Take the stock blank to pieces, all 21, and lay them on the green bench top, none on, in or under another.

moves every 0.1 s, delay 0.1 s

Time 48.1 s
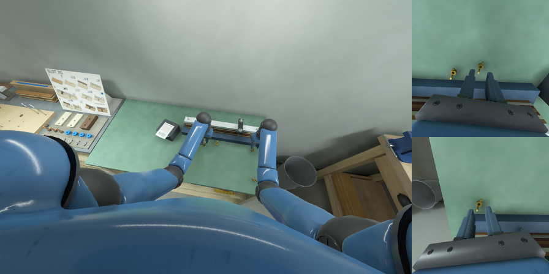C560 R577696348500600501400500491026e562645269 L497695358500600501407500538028e463645285

R477457518499450500500 L499449512503552501500
R471462522500450500500 L497453520507553501500
R467467524501451500500 L496459527509551502500
R466476525500458500500 L496478532502545502500
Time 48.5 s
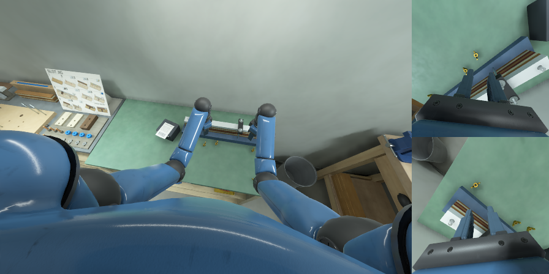C560 R569679354500600500426500433033e559641278 L497675362501600504450497587033e465642291

R469487523499468500500 L495499533493536503500
R478498516499479500500 L496511524492523503500
R488505509500488500500 L499513512496513502500
R496505503 L501508503499506501500
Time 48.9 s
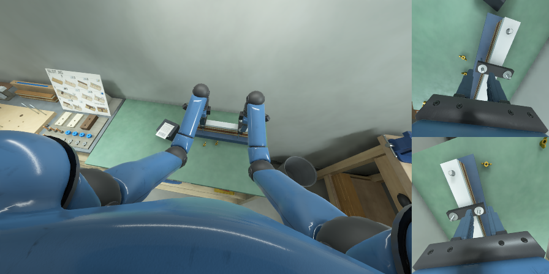C560 R556670364500600500475500403033e555635288 L495669375501600502510498599033e468635304

hold
L500499498
R500499499
R500500501500499500500
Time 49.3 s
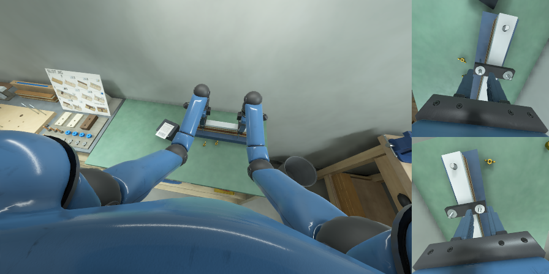C560 R553672365500600500481500402033e554635288 L494672377500600500518500598033e468634305

hold
L500501501
hold
L501499500
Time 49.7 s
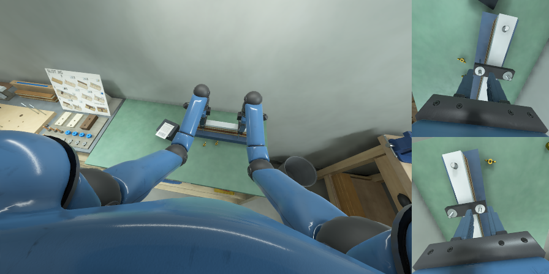C560 R554672365500600500482500402033e554635288 L494672377500600500518500598033e468634304

hold
hold
hold
R499507500 L499507500
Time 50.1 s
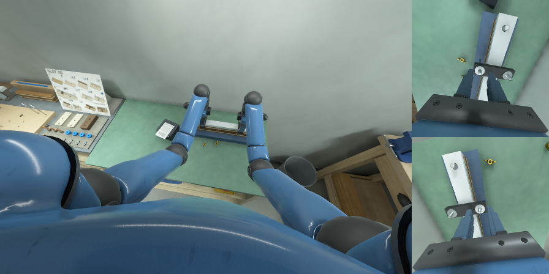C560 R554672365500600500482500402033e554635288 L494672377500600500518500598033e468634305

R498514501 L499514499
R499516501500501500500 L499517499500501500500
R500514500 L500515499
R500508499 L500509499
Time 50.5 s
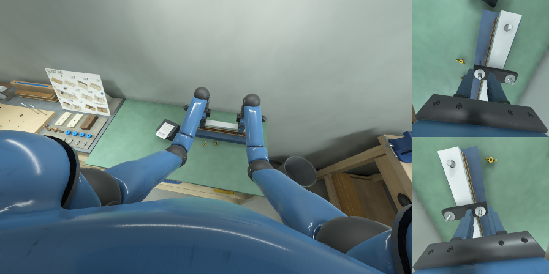C560 R553677366500600500482500402033e554635288 L494677377500600500518500598033e467635303

hold
hold
R500502500500500500467 L500502500500500500467
hold
